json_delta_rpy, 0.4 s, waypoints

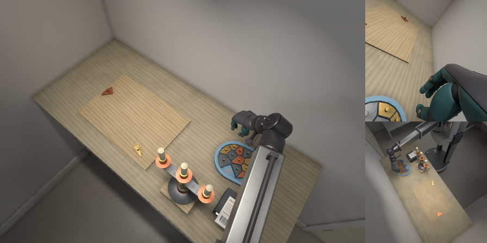R 746 368 174, 1 0 -100, 21 98 0, 21, tips 14 29 122, 24 65 123, 7 65 123, -9 31 78, -18 33 70. Base. Camera 298 233 971, 34 35 -87, 73 -69 1

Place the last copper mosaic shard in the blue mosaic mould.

{"arm": {"position": {"x": -27.4, "y": 51.9, "z": 124.4}, "rotation": {"roll": 0.0, "pitch": 0.1, "yaw": -7.0}, "thumb": {"thumb_x": 0.1, "thumb_y": -0.7, "thumb_z": 0.0}, "index": {"index_x": 0.0, "index_y": 0.3, "index_z": 0.2}, "middle": {"middle_x": 0.0, "middle_y": -0.1, "middle_z": 0.0}, "ring": {"ring_x": -0.5, "ring_y": -0.3, "ring_z": -0.4}, "little": {"little_x": 0.3, "little_y": 0.3, "little_z": 0.4}}, "base": {"forward": 0.0, "left": -0.1, "turn_left": 0.0}}
